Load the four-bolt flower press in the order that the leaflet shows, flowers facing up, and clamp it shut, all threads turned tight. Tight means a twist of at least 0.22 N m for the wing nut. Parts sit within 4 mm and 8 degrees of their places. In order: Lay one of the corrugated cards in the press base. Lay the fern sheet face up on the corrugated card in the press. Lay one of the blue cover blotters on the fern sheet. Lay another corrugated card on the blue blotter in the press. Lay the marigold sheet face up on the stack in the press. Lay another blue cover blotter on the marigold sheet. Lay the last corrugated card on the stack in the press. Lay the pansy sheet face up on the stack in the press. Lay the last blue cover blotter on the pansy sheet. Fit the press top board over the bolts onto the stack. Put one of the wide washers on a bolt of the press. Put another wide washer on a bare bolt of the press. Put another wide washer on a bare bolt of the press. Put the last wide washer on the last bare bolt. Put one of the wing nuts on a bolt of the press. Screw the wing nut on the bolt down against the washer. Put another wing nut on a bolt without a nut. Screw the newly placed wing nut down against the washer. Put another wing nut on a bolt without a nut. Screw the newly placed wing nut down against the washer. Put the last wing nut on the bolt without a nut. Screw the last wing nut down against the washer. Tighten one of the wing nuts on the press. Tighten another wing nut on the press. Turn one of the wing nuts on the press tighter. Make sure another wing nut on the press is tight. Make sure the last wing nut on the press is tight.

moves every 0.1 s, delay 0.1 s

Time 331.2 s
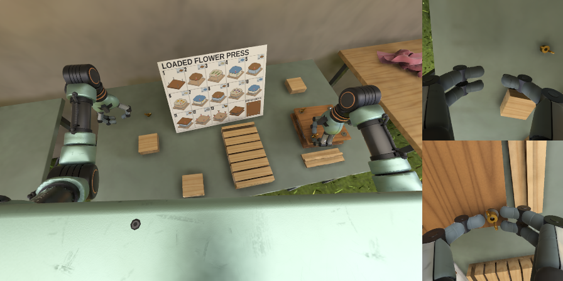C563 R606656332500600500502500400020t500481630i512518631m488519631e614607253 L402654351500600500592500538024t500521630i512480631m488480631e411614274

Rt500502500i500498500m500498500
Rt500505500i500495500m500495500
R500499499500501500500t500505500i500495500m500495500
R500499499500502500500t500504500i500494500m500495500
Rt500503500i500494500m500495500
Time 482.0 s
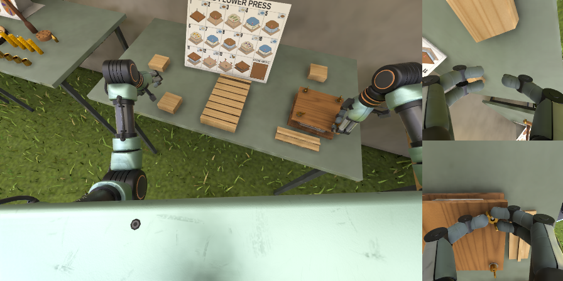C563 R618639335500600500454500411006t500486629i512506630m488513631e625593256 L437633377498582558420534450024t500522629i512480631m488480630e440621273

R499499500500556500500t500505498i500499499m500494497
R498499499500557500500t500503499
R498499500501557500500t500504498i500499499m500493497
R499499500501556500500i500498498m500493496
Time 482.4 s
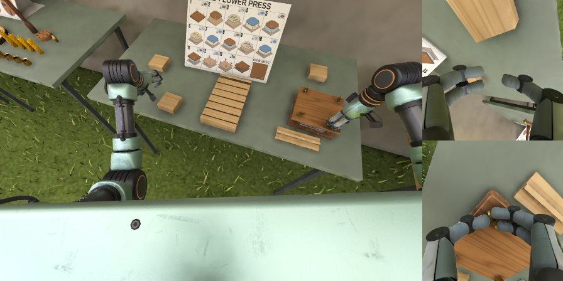C563 R618639335500600500406500465004t500488629i512506629m488512631e625593257 L437633378498582558420534450024t500522629i512480631m488480630e440621273

R499499500500556500500t500506497m500492496
R499499500500557500500i500497498m500491495
R499499500500556500500t500507496i500496498m500490495
R500499500501556500500
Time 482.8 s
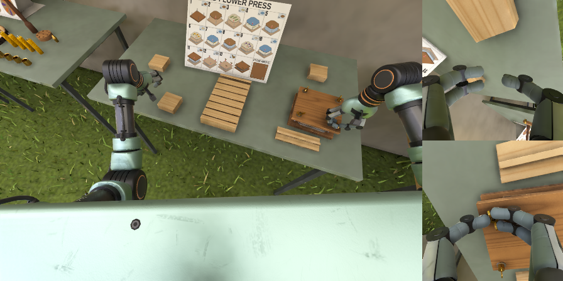C563 R618639335500600500417500556004t500488629i512506629m488512631e625593256 L437633378498582558420534450024t500522629i512480631m488480630e440621273

R500499500501556500500m500491495
R500499499500555500500i500497498
R499499499500557500500t500505497i500498499m500493496
R499499499501556500500
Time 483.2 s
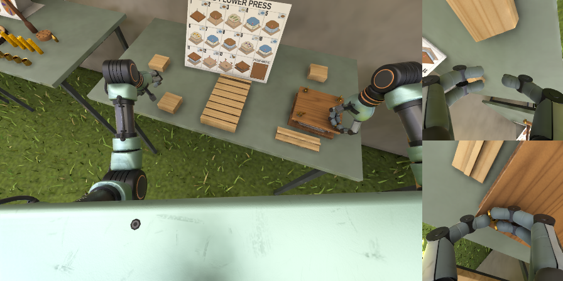C563 R618639335500600500487500599004t500488629i512506629m488512631e625593257 L437633377498582558420534450024t500522629i512480631m488480630e440621273

R500499498501556500500
R500499498501557500500
R500499498500556500500m500492496
R500499498500556500500t500506496i500497498m500491495
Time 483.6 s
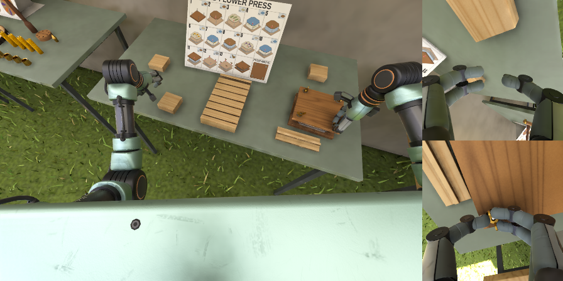C563 R618639335500600500565500576004t500488629i512506629m488512631e625593256 L437633377498582558420534450024t500522629i512480631m488480630e440621272

R500499497500557500500t500507496i500496498
R500499497500557500500
R500499497500556500500
R499499498500556499500m500490494
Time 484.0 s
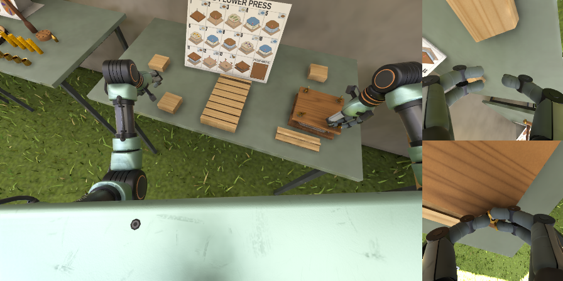C563 R618639335500600500600500501004t500488629i512505629m488512631e625593256 L437633377498582558420534450024t500522629i512480631m488480630e440621272

R499499498500556499500
R499499497500555500500
R499499497500556500500
R499499498500553500500
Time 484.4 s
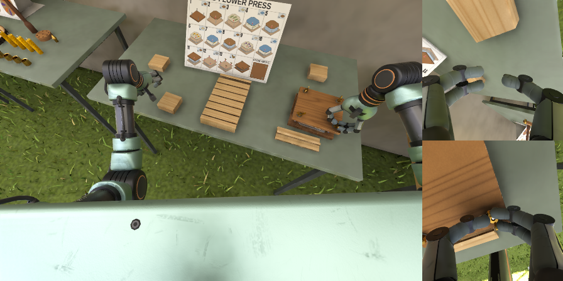C563 R618639335500600500575500434004t500488629i512505629m488512631e625593256 L437633377498582558420534450024t500522629i512480631m488480630e440621272

R498499498500533500500
R498499498500513500500
hold
hold
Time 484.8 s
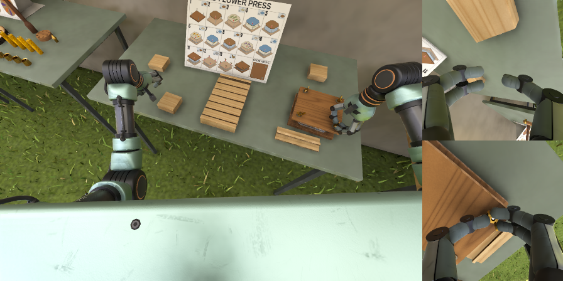C563 R618639335500600500534500406004t500488629i512505629m488512631e625593256 L437633377498582558420534450024t500522629i512480631m488480630e440621273

R498498498500491499500t500505497i500497498m500493496
R499496498500483499500t500502499i500499500m500497499
R499491498500480500500t500499500i500501500m500501500
R499485498500478500500t500498499i500502499m500503500
